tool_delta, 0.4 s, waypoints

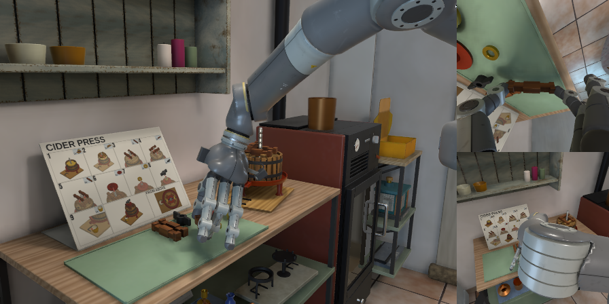R -52 316 778, -36 93 -13, 30 -2 -96, 86, tips 0 -58 176, 30 104 172, 0 51 178, -30 107 171. Camera 381, 0 20 98, 100 0 0

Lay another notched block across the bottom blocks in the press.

R496500489500500500485t500517499i500493503m500476497r500493504
